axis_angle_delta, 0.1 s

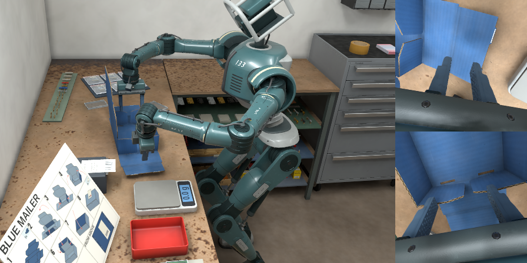R 523 -116 86, -1 0 -100, 100 3 0, 76. L 519 249 88, 0 -37 -93, -1 93 -37, 30. Base. Camera 691 1509 913, -24 -83 -50, -97 24 6

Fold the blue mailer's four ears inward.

right position: -0.1 -0.2 -1.4; rotation: -0.72 -0.70 0.04 0.4; gripper: 7.6
left position: 0.1 3.6 -1.8; rotation: -0.99 0.13 0.00 2.3
base: 0.0 0.0 0.0
